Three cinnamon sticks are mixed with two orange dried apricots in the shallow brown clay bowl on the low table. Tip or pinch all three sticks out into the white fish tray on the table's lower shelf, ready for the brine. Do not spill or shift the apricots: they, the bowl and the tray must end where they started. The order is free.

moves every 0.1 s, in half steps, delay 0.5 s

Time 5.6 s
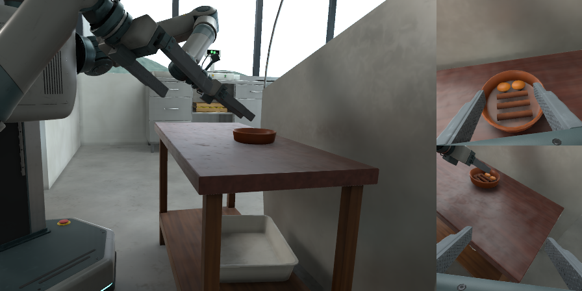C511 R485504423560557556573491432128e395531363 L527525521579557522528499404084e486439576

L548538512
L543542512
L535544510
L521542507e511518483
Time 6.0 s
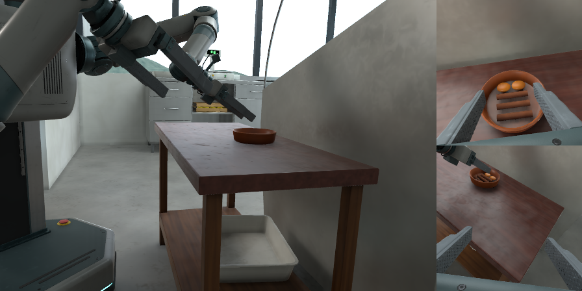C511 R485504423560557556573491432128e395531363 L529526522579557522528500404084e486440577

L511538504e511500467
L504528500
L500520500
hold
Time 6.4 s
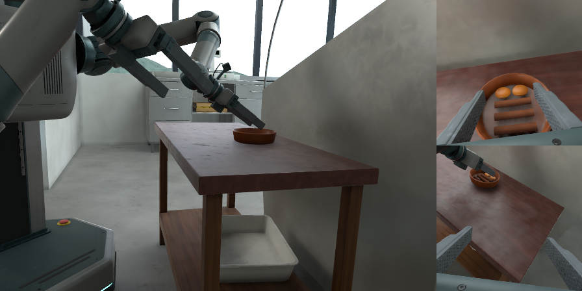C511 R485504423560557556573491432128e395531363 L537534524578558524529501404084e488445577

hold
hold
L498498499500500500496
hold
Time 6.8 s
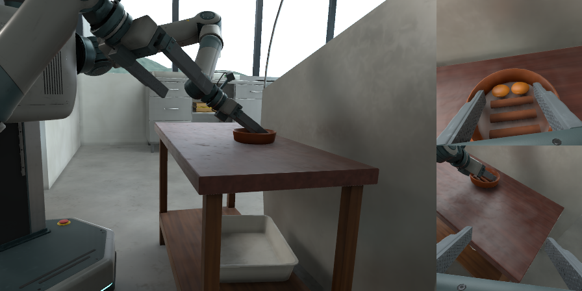C511 R485504422560557556573491432128e395531363 L539540525578557524528500404084e489445573

L498498499500500500496
hold
L498498499501500498496
hold
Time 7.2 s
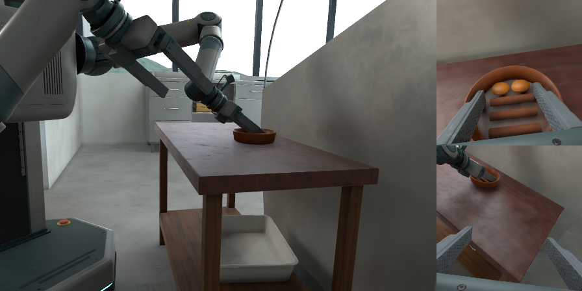C511 R485504423560557556573491432128e395531363 L539540525578558523528500404080e489446573

L498498499500500500496
hold
hold
hold
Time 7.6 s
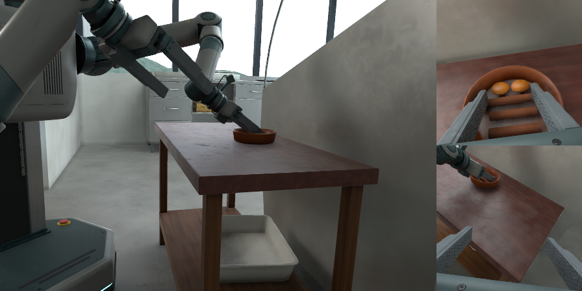C511 R485504423560557556573491432128e395531363 L539541525578557524528500404074e489446573

L497482501
L498464499
L494444494
L488432484499500502500
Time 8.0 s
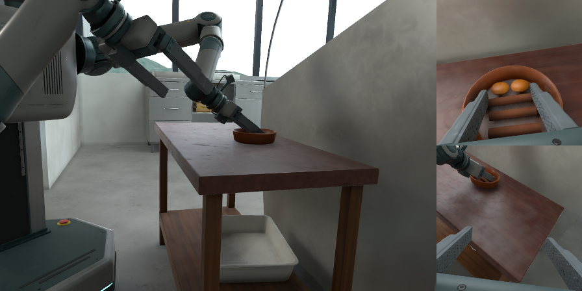C511 R485504423560557556573491432128e395531363 L539541524578558524528500404073e490446573

L479422468499502506500
L470414450498504512500
L465408431498508517500
L460406419497512519500
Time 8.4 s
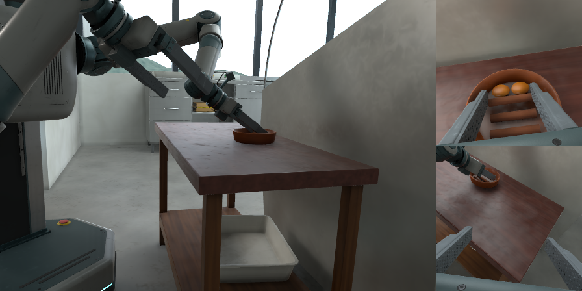C511 R485504423560557556573491432128e395531363 L539537524578558523528500404073e489444574

L459408412496516520500
L458410406494520519500
L462414407490526518500
L468422412491532513500
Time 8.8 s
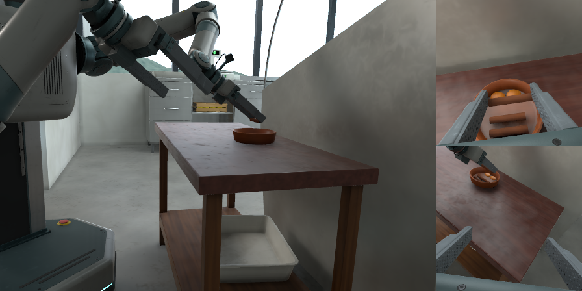C511 R485504423560557556573491432128e395531363 L534522517575563521526501403073e484433573

L479442434487538507500
L489464458487542500500
L496486486483544493500
L497502505482544490500
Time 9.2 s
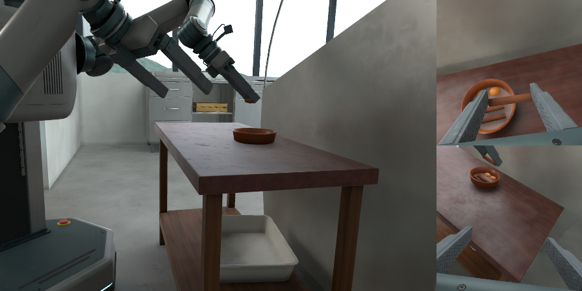C511 R485504423560557556573491432128e395531363 L528508503570571513517501401073e480423571

L497514521483542489500
L494522533483542486500
L487530545484540484500
L480534553484540484500
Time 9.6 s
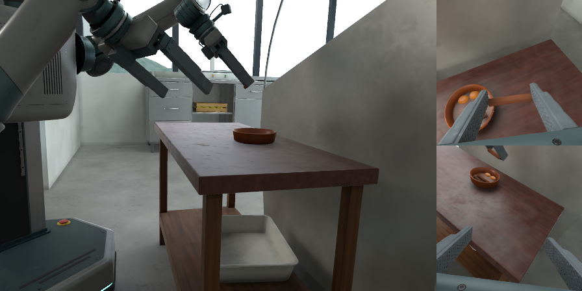C511 R485504422560557556573491432128e395531363 L525498491568573488490493401073e475422580

L475532555486534483500e432648629
L471530553488530484500e424646611
L468528551490526485500e418658592
L465526547492524489500
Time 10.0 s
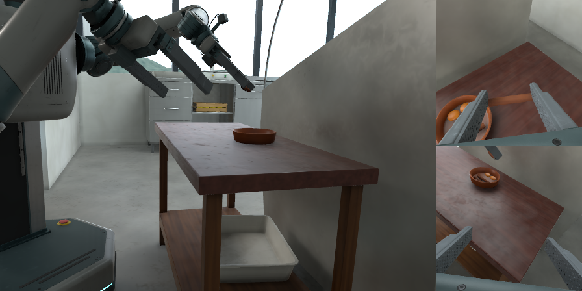C511 R485504422560557556573491432128e395531363 L524502496567565464465485408073e470440603

L463526543492522489500
L464526542492520489500
L460526544493520487500
L447530555494522485500
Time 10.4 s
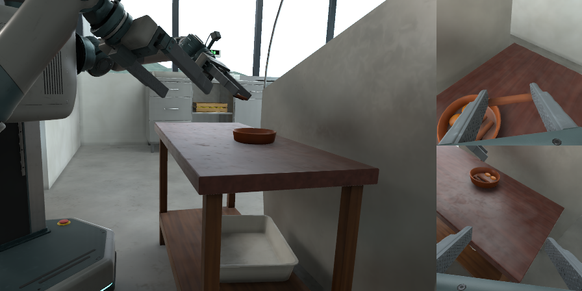C511 R485504423560557556573491432128e395531363 L520508506564555446446483418073e456467625

L431534567493526483500
L414538574493528480500e318614513
L404538576494530478500e312584507
L394534570495530479500
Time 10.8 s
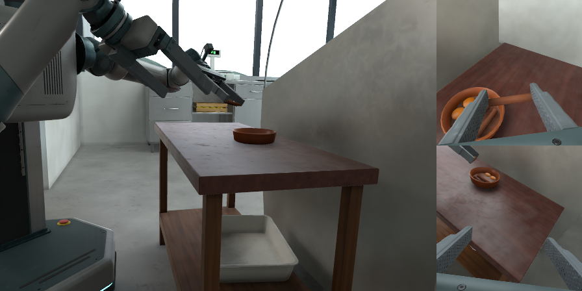C511 R485504423560557556573491432128e395531363 L514513514559548435434483427073e440503632

L388532564497528480500
L379528555498528483500
L372526547499528486500
L368522538500530487500
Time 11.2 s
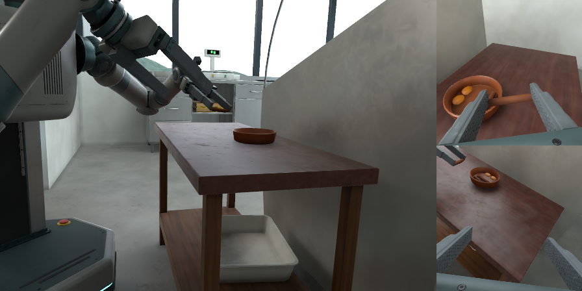C511 R485504423560557556573491432128e395531363 L500520526553539424422488439073e410525634

L366522529502528488500
L364522524504528489500
L363526521503526490500e391536429
L363530517503526490500e394534422
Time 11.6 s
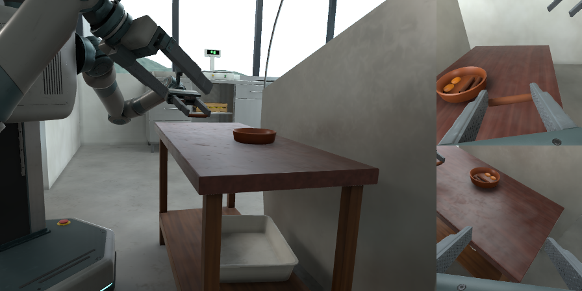C511 R485504423560557556573491432128e395531363 L480525537544532416412497453073e380535629

L366536512504522493500e402546404
L369548506506520494500e402534399
L377560504506514494500
L395580500505508496500
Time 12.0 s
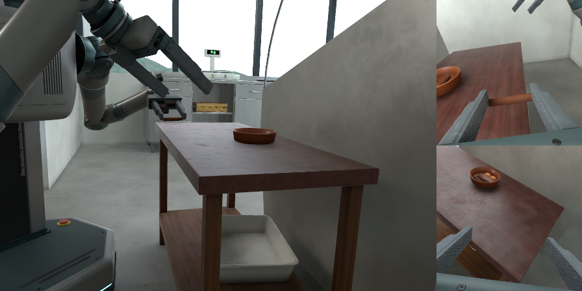C511 R485504423560557556573491432128e395531363 L456530543533531411406504466073e357541619

L417600498504500497500
L448616495503492499500
L479626493502486501500
L510630494501480503500
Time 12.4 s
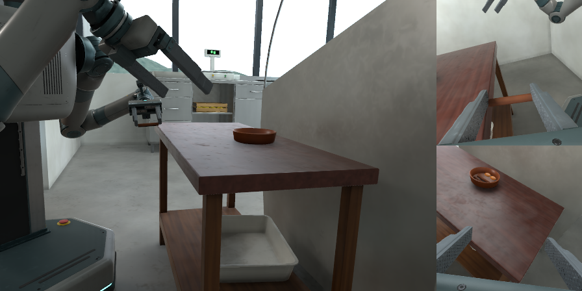C511 R485504423560557556573491432128e395531363 L434537545526531408403510476073e337547600

L532630495501476503500e496534416
L550626495503472504500e507534433
L563620498502470505500e514530453
L573614499503470506500e521528473
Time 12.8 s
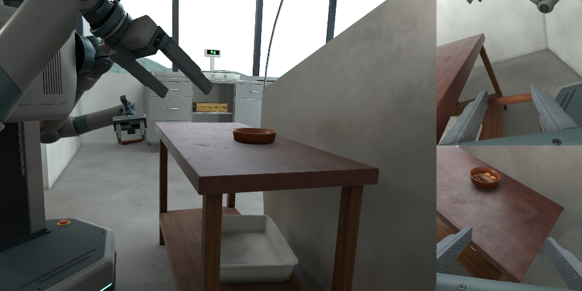C511 R485504422560557556573491432128e395531363 L423554544529531409404512474073e325549584

L581610501503470506500e532534474
L590604501505472507500
L597598502505472507500
L604590506505472507500
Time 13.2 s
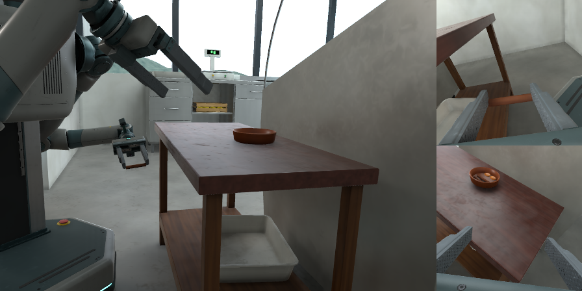C511 R485504422560557556573491432128e395531363 L431579543543531415410510458073e325557565

L605586507507474508500
L610580507507476508500
L610574507506478510500e581546476
L604564509506480510500e579542477
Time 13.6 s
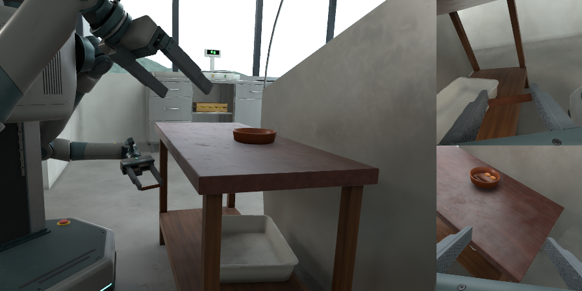C511 R485504422560557556573491432128e395531363 L444596543554533422417507445073e329562562

L595554510506482510500
L578544508507484508500
R497498501 L565534506506488506500
L544520503504492505500
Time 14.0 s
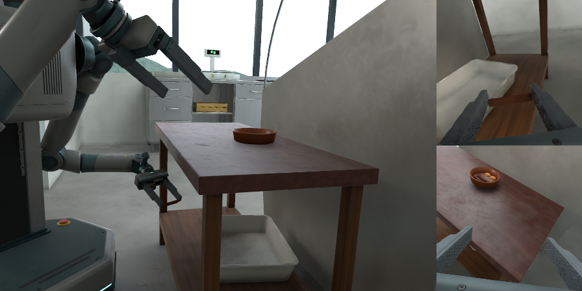C511 R485504422560557556573491432128e395531363 L465613544564538433426505432073e345573556

L521510503
hold
hold
hold
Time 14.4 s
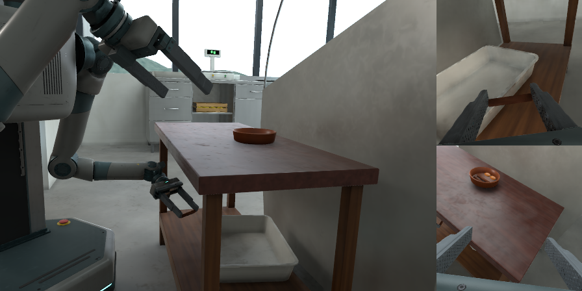C511 R485504422560557556573491432128e395531363 L480622545568544441433504426073e357578554

L520500502501500503500
L543506501502500505500
L568512501503500506500e569518510
L582520499504500509500e586518510
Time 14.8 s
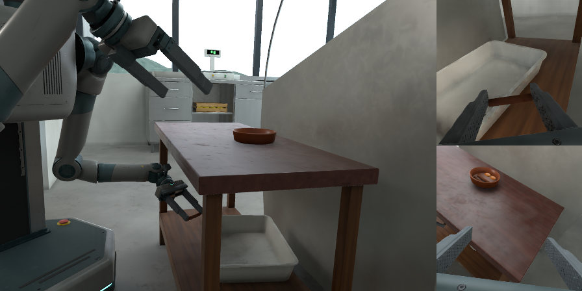C511 R485504422560557556573491432128e395531363 L483623546568545443434504425073e359579554

L598528499506498510500e602518510
L609538500507498513500e615516510
L614546500508498514500e623512508
L612550499509498512500e623506503
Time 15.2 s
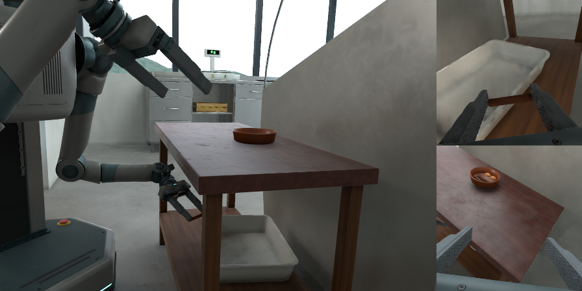C511 R485504422560557556573491432128e395531363 L489624546567547443434502425073e365581556

L604552497509498512500e615500501
L593554496510498510500e607496496
L581554494509498509500
L571550495509498509500
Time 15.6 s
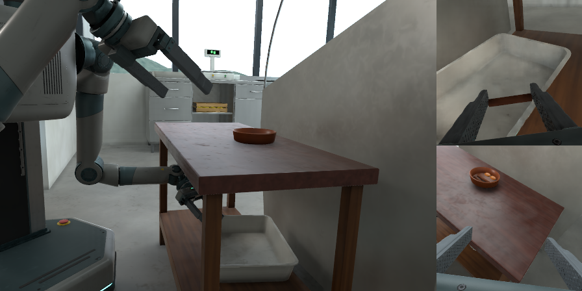C511 R485504423560557556573491432128e395531363 L505630545564552444434501425073e379583557

L559548496508498507500
L550544495506498506500
L537540495
L528534495504498502500
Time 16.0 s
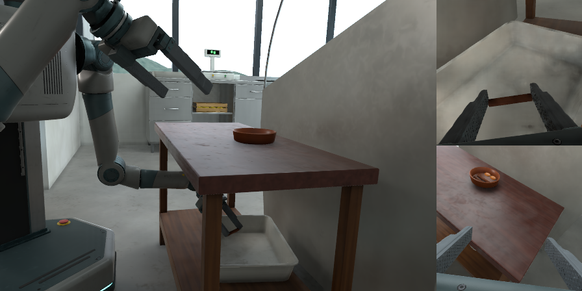C511 R485504423560557556573491432128e395531363 L525641545561560448435500424073e404583557

L518526496
L511520497
L506510497
hold
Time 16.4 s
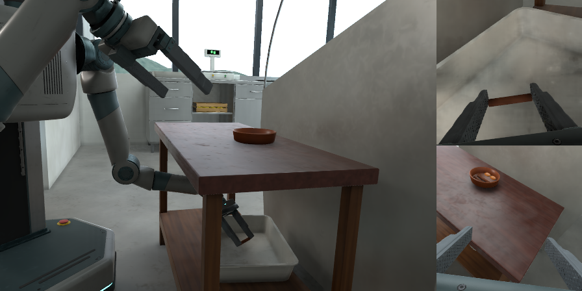C511 R485504423560557556573491432128e395531363 L535649544559564450435500424073e417581557

hold
hold
L498498499500500500511
hold
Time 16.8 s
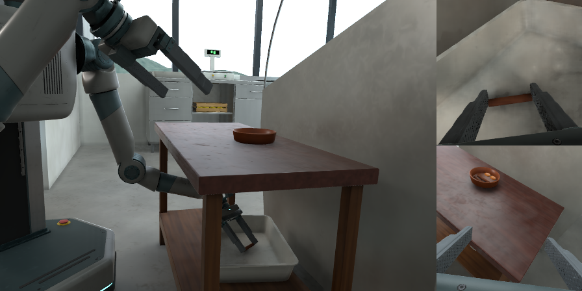C511 R485504423560557556573491432128e395531363 L537654543559565451436501423073e420580556

hold
hold
hold
hold
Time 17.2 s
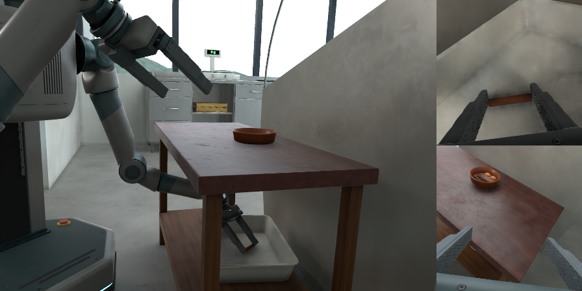C511 R485504423560557556573491432128e395531363 L538654543559565451436501423085e421580556

L492482502e489504496
L479468505498500499500e471508498
L463452505497502496500e449512502
L448444504496504495500e431514506
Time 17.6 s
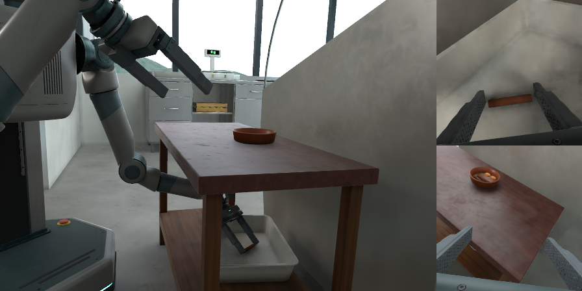C511 R485504423560557556573491432128e395531363 L538654543559565451436501423084e421580556

L428438498495504493500e412516507
L411436493493506492500e395514505
L394434490492508489500e384508503
L386434488491510488500e378504502
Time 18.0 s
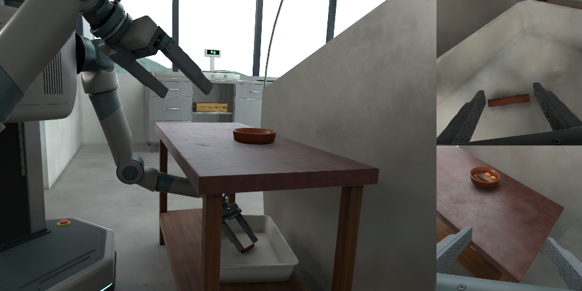C511 R485504423560557556573491432128e395531363 L535650543559564451436500423084e416582556

L380438487489510487500e376498501
L377444483489512487500
L373448483491512488500
L371452482491514491500
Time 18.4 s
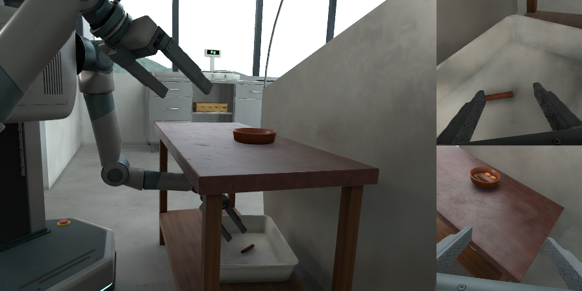C511 R485504423560557556573491432128e395531363 L520639543560560447433501425084e399584557

L369458481493516492500e389474503
L368462483492518493500e395470505
L364468483494520494500e399466506
L364468486495522497500e401460515
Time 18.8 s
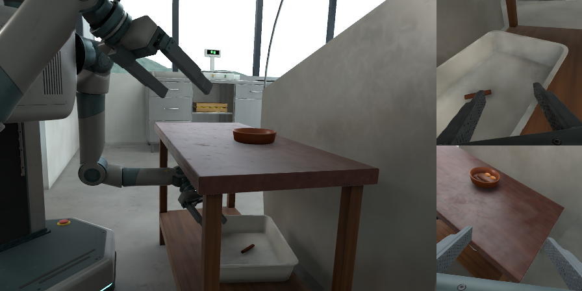C511 R485504423560557556573491432128e395531363 L499629540561553441429502429084e377583557

L365462488496524498500e407456520
L369452495496526498500e412452527
L376438501496524498500e417448532
L387424507496522500500e424446536
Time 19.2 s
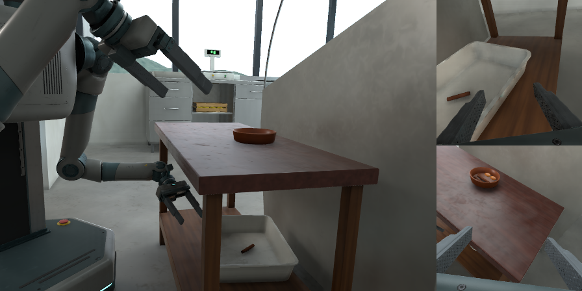C511 R485504422560557556573491432128e395531363 L476622537557549434423503436084e357578558

L399408514494518499500
L411398518492516498500
L423388524492512498500
L432382525490510497500
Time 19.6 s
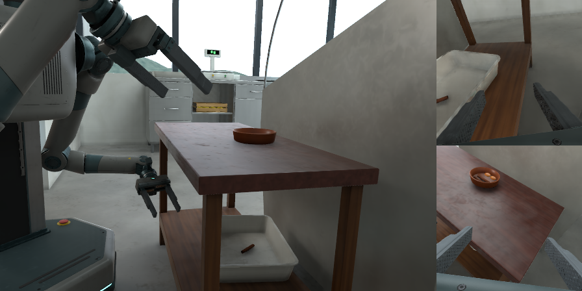C511 R485504422560557556573491432128e395531363 L453615536547548426415503448084e341570562

L442378528490508497500e454444539
L448376529489506496500
L458374532489504496500
L466370534489502496500e476458532
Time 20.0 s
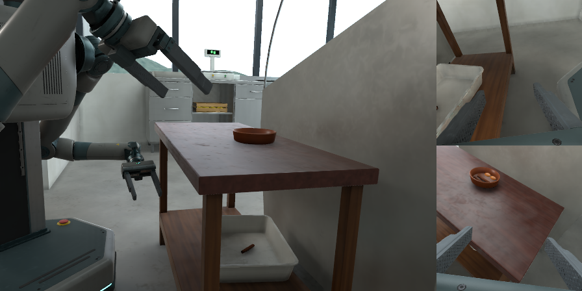C511 R485504422560557556573491432128e395531363 L436598539540545420410502456084e328559568

L475368537490502497500e490480522
L484368537490500497500e507502513
L499370540492496498500e525514521
L514372542491494500500e534512539
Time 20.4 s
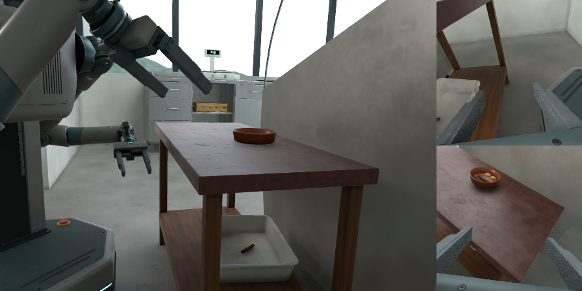C511 R485504422560557556573491432128e395531363 L427576544538541417409501459084e320549575

L534378546493490501500e545502568
L557388547496488503500e564508583
L582404547501484503500e582506597
L601420544503480504500
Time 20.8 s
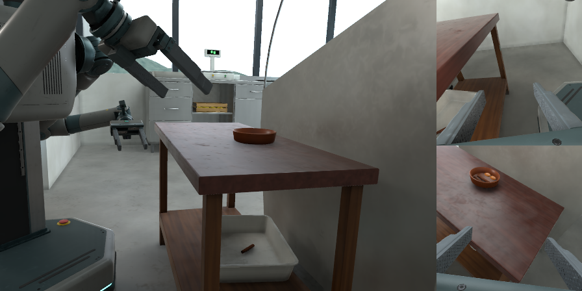C511 R485504422560557556573491432128e395531363 L423556550538537416409501459084e319546578

L619440542503478506500
L628454537505476507500
L633468531507474508500
L637478524510472507500
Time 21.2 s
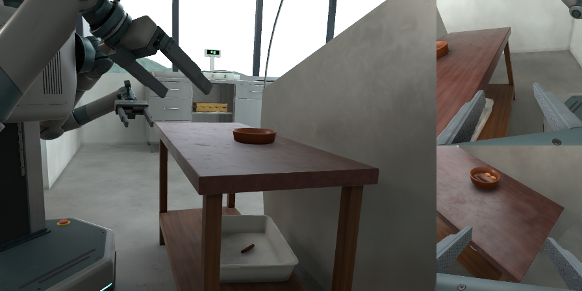C511 R485504423560557556573491432128e395531363 L432534559544537418412498452084e329547593

L638486518510470507500e620484572
L640490515511468508500e637496558
L639494507510466510500e641490554
L640496501510466510500
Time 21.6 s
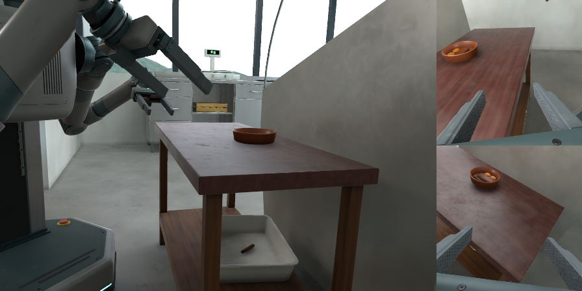C511 R485504423560557556573491432128e395531363 L453526565552543426419496441084e347542612

L637498490509464512500
L635496482509462512500
L630494470511458513500e663418548
L621492457512456511500e675402538
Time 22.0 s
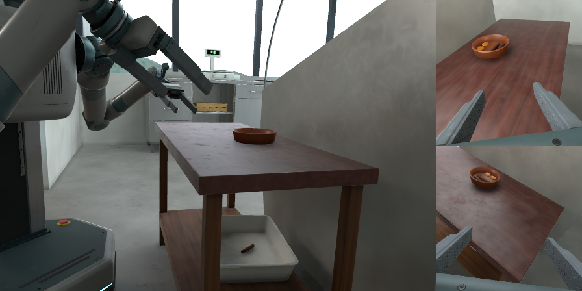C511 R485504423560557556573491432128e395531363 L474525568559550437429495430084e363540622

L607490442510456510500e683388524
L593488434509456509500e687380508
L572486434506458506500e674368494
L555486437505462503500e656356485
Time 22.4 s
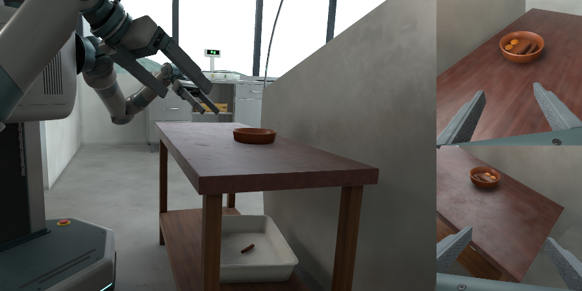C511 R485504423560557556573491432128e395531363 L501525565567560456448494414084e395530633

L541488438504466500500e643336471
L531490439503470499500
L524494440503472499500
L518498442503472499500
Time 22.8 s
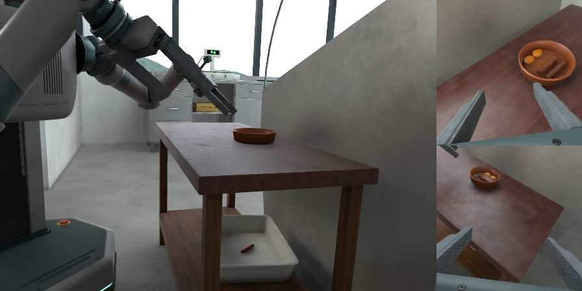C511 R485504423560557556573491432128e395531363 L518524554571566477472497404084e427509636

L514500437501470498500e622334384
L509502432502468496500e622358359
L505506428501468494500
L501510430501468494500e604406329
